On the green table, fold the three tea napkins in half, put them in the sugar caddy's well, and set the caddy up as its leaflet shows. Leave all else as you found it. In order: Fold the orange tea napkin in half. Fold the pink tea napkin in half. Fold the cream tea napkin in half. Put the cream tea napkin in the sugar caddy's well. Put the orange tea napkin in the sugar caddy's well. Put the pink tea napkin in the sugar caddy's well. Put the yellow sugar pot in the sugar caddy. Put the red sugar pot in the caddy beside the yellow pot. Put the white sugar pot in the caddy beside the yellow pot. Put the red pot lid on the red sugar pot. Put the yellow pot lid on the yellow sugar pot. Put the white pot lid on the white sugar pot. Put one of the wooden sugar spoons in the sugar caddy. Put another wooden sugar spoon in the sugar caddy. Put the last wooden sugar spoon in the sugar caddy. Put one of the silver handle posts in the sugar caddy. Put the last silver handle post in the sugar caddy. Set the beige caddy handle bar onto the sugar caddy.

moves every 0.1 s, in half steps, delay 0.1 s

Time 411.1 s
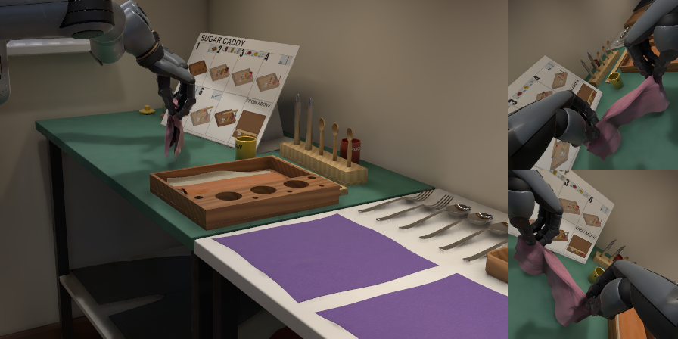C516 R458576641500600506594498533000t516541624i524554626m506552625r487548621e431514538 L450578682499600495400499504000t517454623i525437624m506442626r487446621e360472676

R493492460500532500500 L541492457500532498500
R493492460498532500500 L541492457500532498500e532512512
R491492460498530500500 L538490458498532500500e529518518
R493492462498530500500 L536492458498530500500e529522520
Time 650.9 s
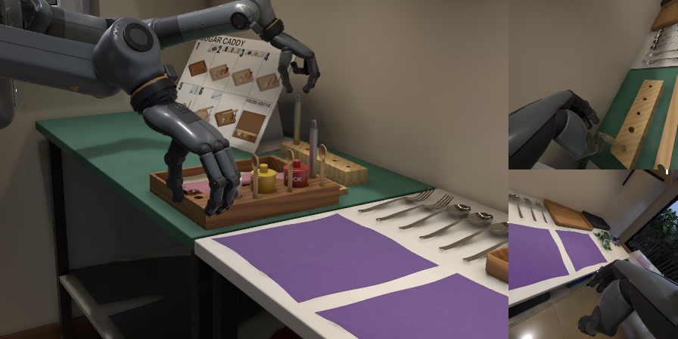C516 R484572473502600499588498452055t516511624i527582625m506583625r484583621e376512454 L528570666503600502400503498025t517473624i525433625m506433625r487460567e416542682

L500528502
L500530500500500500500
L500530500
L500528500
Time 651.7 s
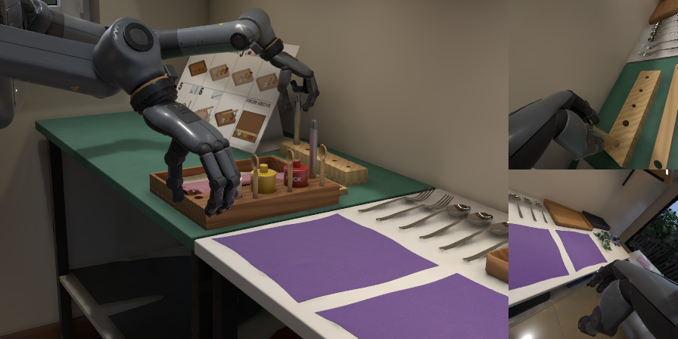C516 R484572473502600499588498452055t516511624i527582625m506583625r484583621e376512454 L528581666503600502400503499025t517473624i525433625m506433625r487460567e415547681

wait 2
Lt500495500i500505500m500506500
hold
L500500500t500495500i500505500m500506500
Lt500495500i500505500m500506500
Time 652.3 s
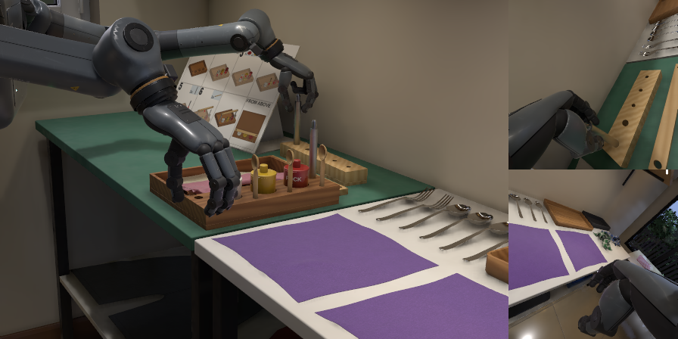C516 R484572473502600499588498452055t516511624i527582625m506583625r484583621e376512454 L528581666503600502400503499017t517470624i525436625m506437625r487460567e415547681

Lt500495500i500505500m500506500
Lt500495500i499505500m500506500
Lt500496498i500502499m500502498
Lt501488496i500505498m500505497r500500498
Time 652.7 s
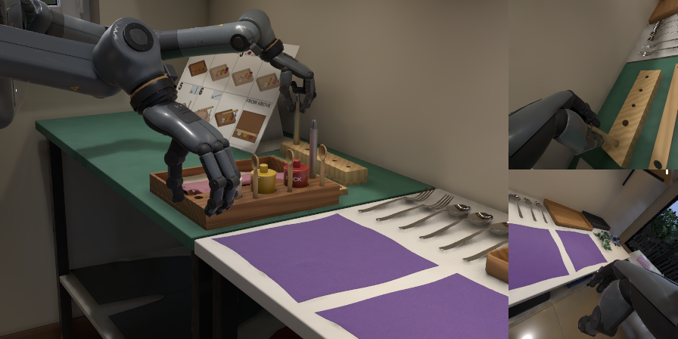C516 R484572473502600499588498452055t516511624i527582625m506583625r484583621e376512454 L528581666503600502400503499010t517467624i525441625m506442626r487460567e415547681

Lt502481493i499508497m500508495r500500497
Lt502480493i499509497m500509496r500500497
Li499510496m500510495r500500497
Lr500500497
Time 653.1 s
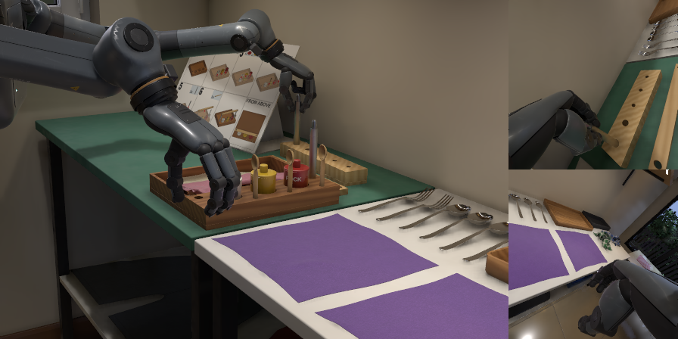C516 R484572473502600499588498452055t516511624i527582625m506583625r484583621e376512454 L528581666503600502400503499007t517465623i525441625m506442625r487460564e415547681

Lr500500497
Lm500509496r500500497
hold
Lr500499497
hold
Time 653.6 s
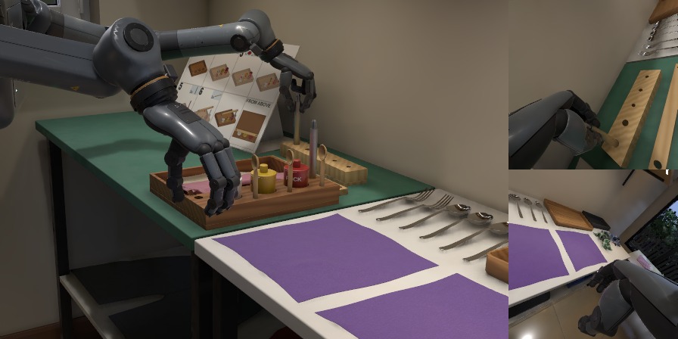C516 R484572473502600499588498452055t516511624i527582625m506583625r484583621e376512454 L528581666503600502400503499007t517465623i525441624m506443624r487460560e415547681

L500496500
L500492500r500499499
L500488500
L498484500
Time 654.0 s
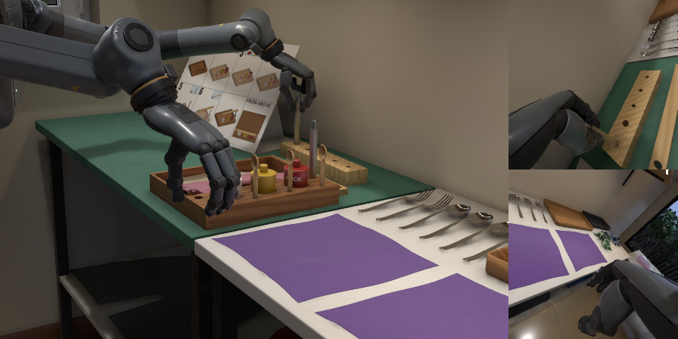C516 R484572473502600499588498452055t516511624i527582625m506583625r484583621e376512454 L528581666503600502400503499007t517465623i525441624m506443624r487459558e415547681

L498480500r500499499
L500476500
L500474500
L500472500
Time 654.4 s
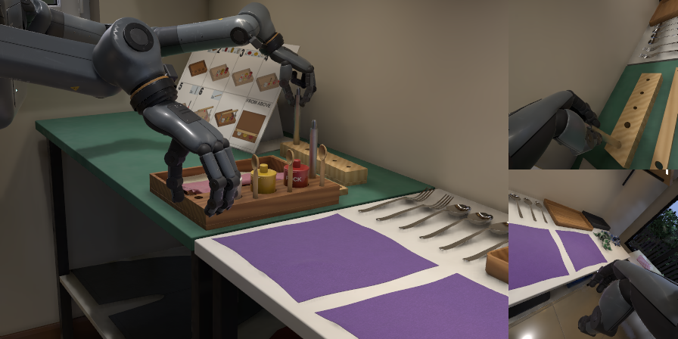C516 R484572473502600499588498452055t516511624i527582625m506583625r484583621e376512454 L528577666503600502400503499007t517465623i525441624m506443624r486457557e415546681

L497464495
L494456491e503478505
L488460477500502500500e501482506
L481474458500504500500e497494506
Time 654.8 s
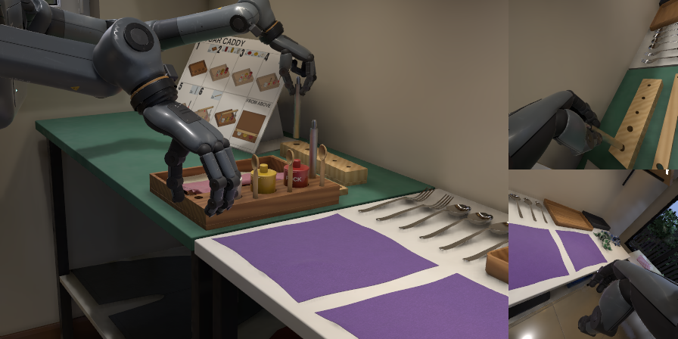C516 R484572473502600499588498452055t516511624i527582625m506583625r484583621e376511454 L528569665503600502400503499007t517465623i525441624m506443624r486457556e416542682

L476486445500504500500
L472490440500504500500
L472492440500506500500
L470494440500506502500
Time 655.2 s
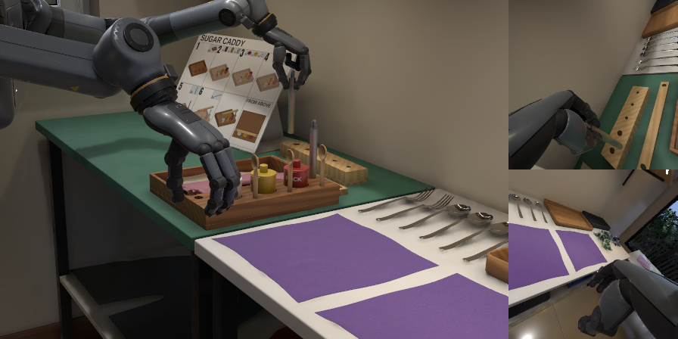C516 R484572473502600499588498452055t516511624i527582625m506583625r484583621e376512454 L523565654504600502400504502007t517465623i525441624m506443624r486457556e415542683

L468498441500506502500
L468500443500508500500
L468500443500508500500
L466498443500508500500
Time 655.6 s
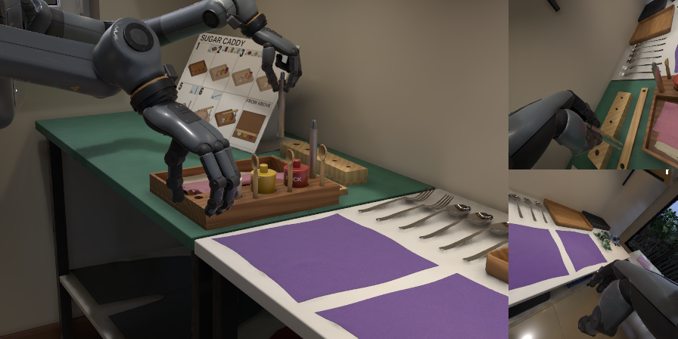C516 R484572473502600499588498452055t516511624i527582625m506583625r484583621e376512454 L516564641504600502400503507007t517465623i525441624m506443624r486457556e414544683

L466500443500510502500
L466500443500510502500
L468500443500508500500
L465500445500508500500
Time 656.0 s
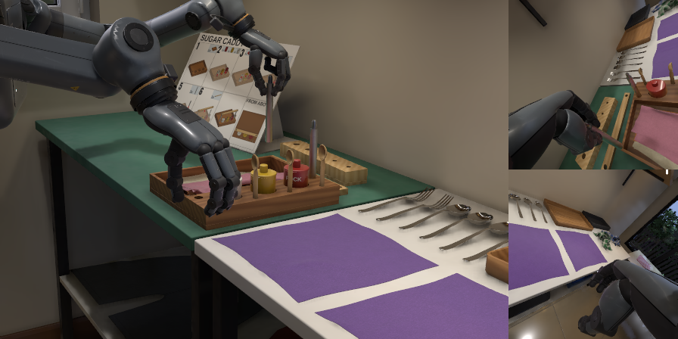C516 R484572473502600499588498452055t516511624i527582625m506583625r484583621e376512454 L509564629503600502401503514007t517465623i525441624m506443624r486457556e414546682

L466500443498508500500
L466498443500508500500e507498493
L466500443500508502500e510498492
L468498443500510502500
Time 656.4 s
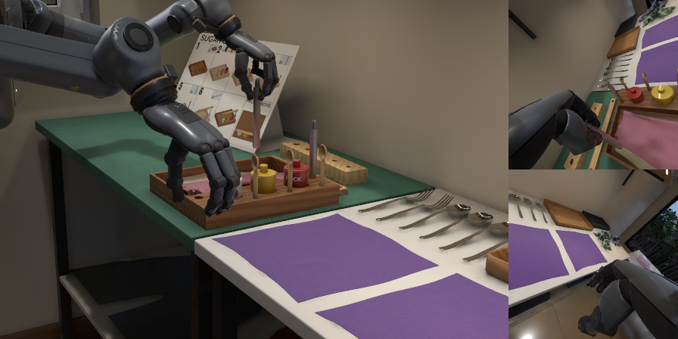C516 R484572473502600499588498452055t516511624i527582625m506583625r484583621e376512454 L502564616504600502402503519007t517465623i525441624m506443624r486457556e415548681

L466500443500510500500
L466500443500508500500
L466500443500508500500
L468498443500508500500
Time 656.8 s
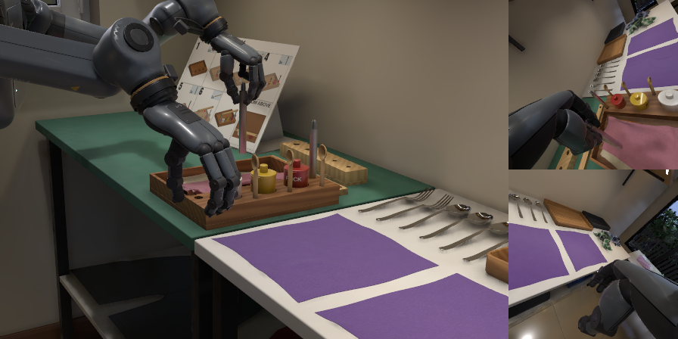C516 R484572473502600499588498452055t516511624i527582625m506583625r484583621e376512454 L494564604504600502403503526007t517465623i525441624m506443624r486457556e418549678

L468500441500508502500
L470502440500510502500
L472502440500510500500
L474502442498508500500
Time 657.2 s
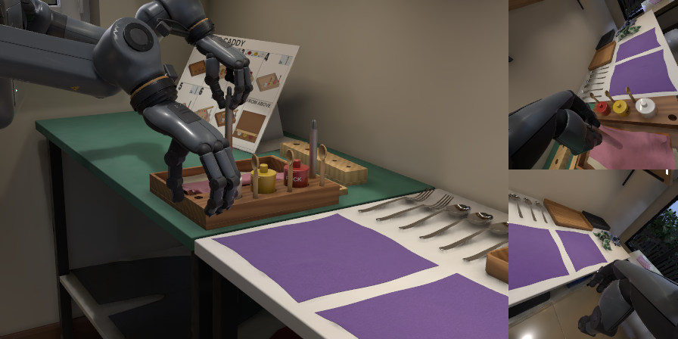C516 R484572473502600499588498452055t516511624i527582625m506583625r484583621e376512454 L487564591503600501405503532007t517465623i525441624m506443624r486457556e421550673

L472500440498508500500
L472500440500508500500
L472500440500510500500
L472502440500510500500
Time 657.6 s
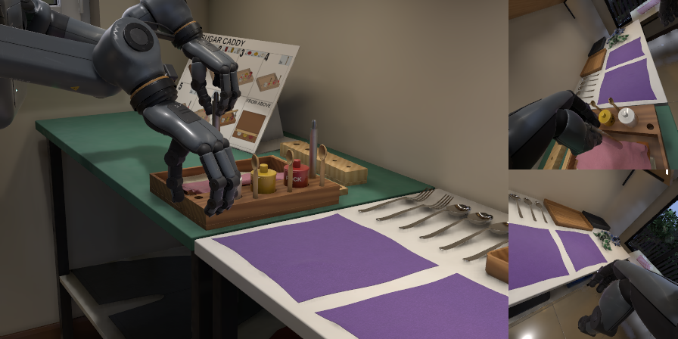C516 R484572473502600499588498452055t516511624i527582625m506583625r484583621e376512454 L482565580504600501407503537007t517465623i525441624m506443624r486457556e426551666

L472502440500508500500
L474504440500508500500
L481508446500506500500
L491520452500504500500
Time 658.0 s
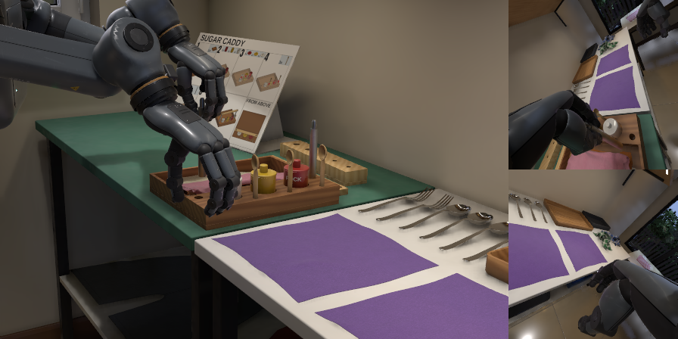C516 R484572473502600499588498452055t516511624i527582625m506583625r484583621e376512454 L476565565504600501410503544007t517465623i525441624m506443624r486457556e430551658

L498524465
L501522484
L501516496
L500506500498500500500
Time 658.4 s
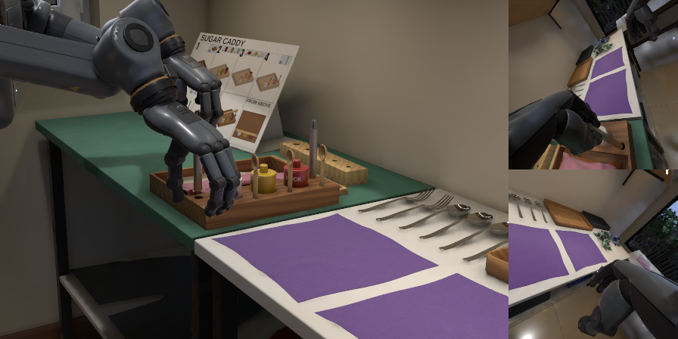C516 R484572473502600499588498452055t516511624i527582625m506583625r484583621e376512454 L475570557504600501411503546007t517465623i525441624m506443624r486457556e431552652

hold
hold
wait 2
L500502500
L502504500
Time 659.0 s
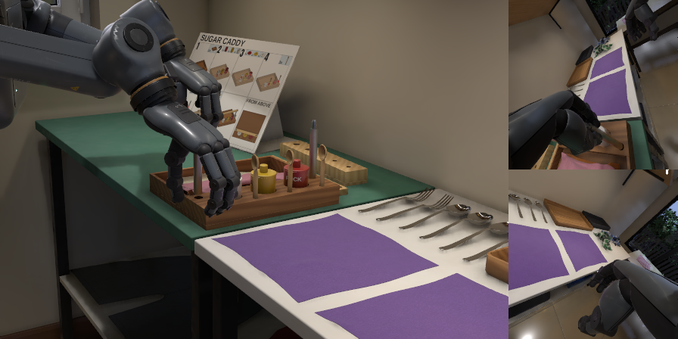C516 R484572473502600499588498452055t516511624i527582625m506583625r484583621e376512454 L475571557504600500411503546007t517465623i525441624m506443624r486457556e431553652

L502508500
L500510500e499496504
L500510500
L500510500
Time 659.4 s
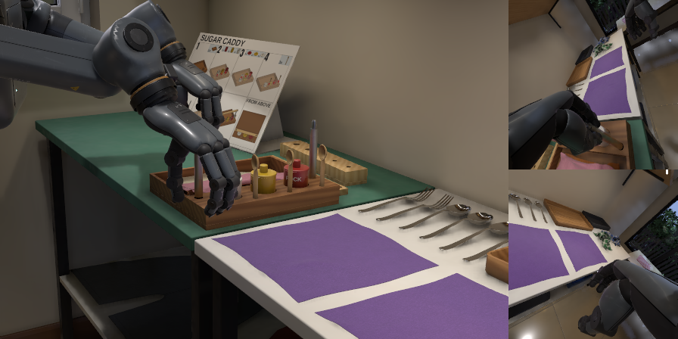C516 R484572473502600499588498452055t516511624i527582625m506583625r484583621e376512454 L475572557504600500411503545007t517465623i525441624m506443624r486457556e431553653

L500512502
L500510502
L500510500
L500510500
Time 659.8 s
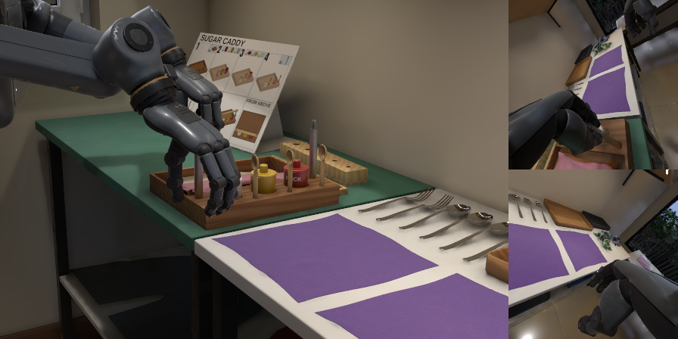C516 R484572473502600499588498452055t516511624i527582625m506583625r484583621e376511454 L475575557504600500411503545007t517465623i525441624m506443624r486457556e430553653

L498510500
L500510500
L500512500t503481493
L500512500
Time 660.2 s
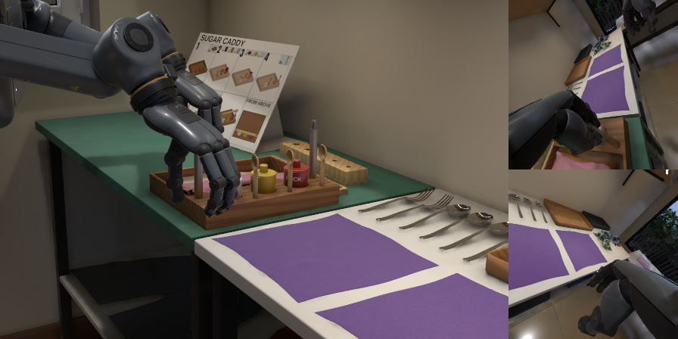C516 R484572473502600499588498452055t516511624i527582625m506583625r484583621e376511454 L475577557504600500411503546007t517465623i525441624m506443624r486457556e430554653

L500510502
L500510502
L500510500
L500508500
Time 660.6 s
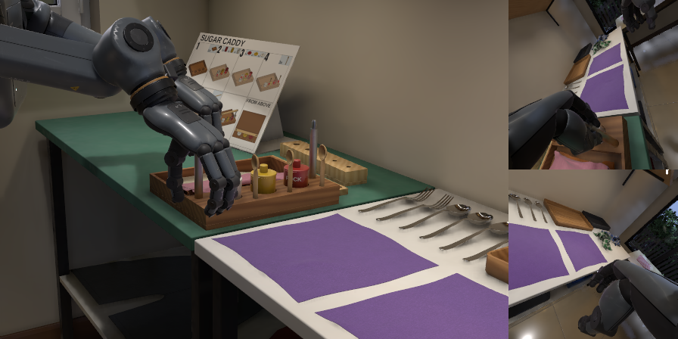C516 R484572473502600499588498452055t516511624i527582625m506583625r484583621e376511454 L475580557504600500411503546007t517465623i525441624m506443624r486457556e429555654

L498506500
hold
L500506500
L502500500
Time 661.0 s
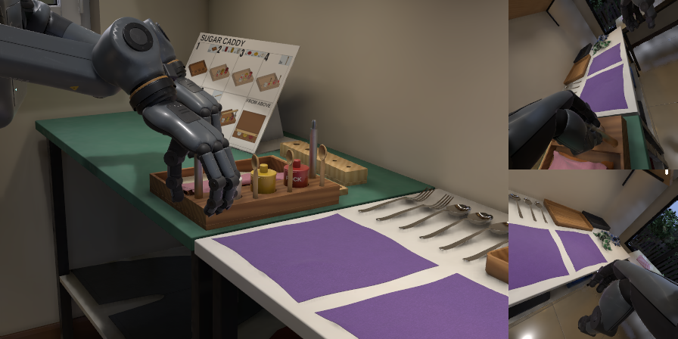C516 R484572473502600499588498452055t516511624i527582625m506583625r484583621e376511454 L475580557504600500411504546007t517465623i525441624m506443624r486457556e429556654

hold
hold
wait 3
Lt501489497i500506498m500505498
Lt500499500i500501500m500501500
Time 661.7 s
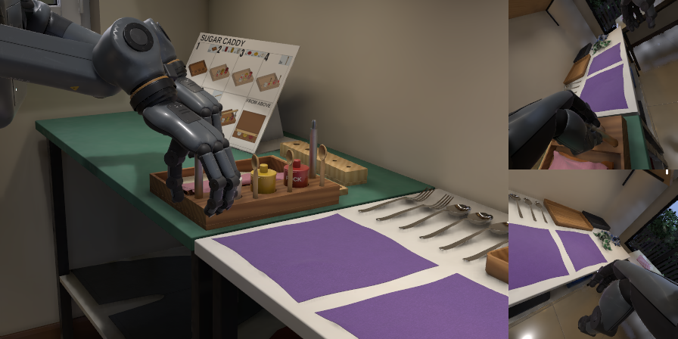C516 R484572473502600499588498452055t516511624i527582625m506583625r484583621e376511454 L475580557504600500411503546007t517465623i525441624m506443624r486457556e429556654

Lt500501500i500499500m500499500
Lt500501500i500498500m500498500
Lt500501500i500498500m500498500
hold
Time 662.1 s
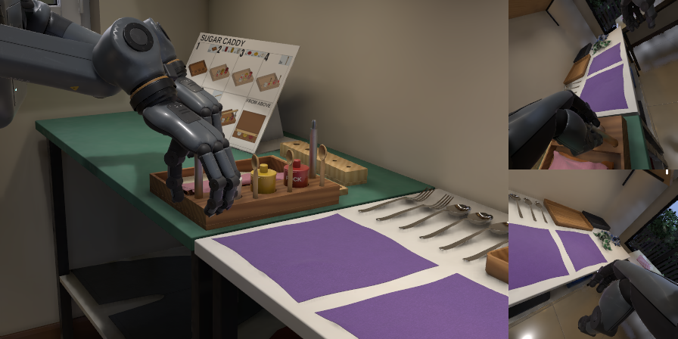C516 R484572473502600499588498452055t516511624i527582625m506583625r484583621e376511454 L475580557504600500411503546011t517467624i525439625m506441625r486457556e429556654

hold
hold
L500496500t500503500i500497500m500497500
L498488500
L498470500t500503500i500497500m500496500r500501502
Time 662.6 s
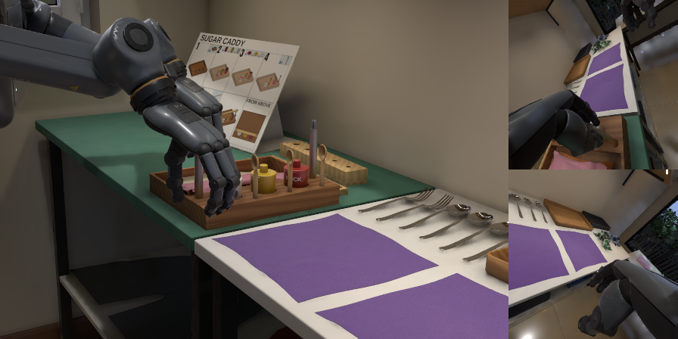C516 R484572473502600499588498452055t516511624i527582625m506583625r484583621e376511454 L475580557504600500411503545015t517469624i525437625m506439625r486457556e429556654

L500446500t500503500i500498500m500496500r500501505
L501434504r500501505
L502438511500496500500r500501505
L509454528500490502500r500501505
